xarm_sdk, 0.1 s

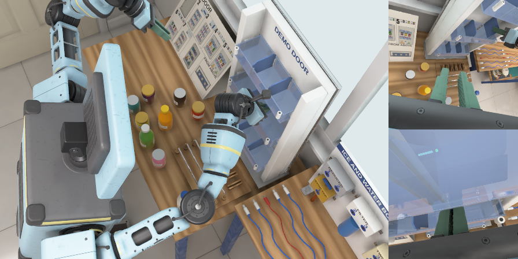R 650 139 425, 68 21 -70, 29 -96 0, 3. L 367 404 527, 64 -33 -69, -8 -92 37, 18. Base. Camera 253 -499 1712, 11 42 -90, 98 -18 4
right.set_servo_cartesian([650.4, 139.0, 424.6, -179.7, -45.6, 16.6])
right.set_gripper_position(23)
left.set_servo_cartesian([366.6, 404.1, 527.2, 151.7, -38.1, 13.5])
left.set_gripper_position(139)
base.move(0.0, 0.0, 0.0)

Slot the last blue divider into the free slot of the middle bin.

right.set_servo_cartesian([651.3, 139.5, 415.6, -179.7, -45.4, 16.7])
right.set_gripper_position(0)
left.set_servo_cartesian([366.5, 404.1, 526.9, 151.7, -38.1, 13.5])
base.move(-0.1, 0.1, 0.0)
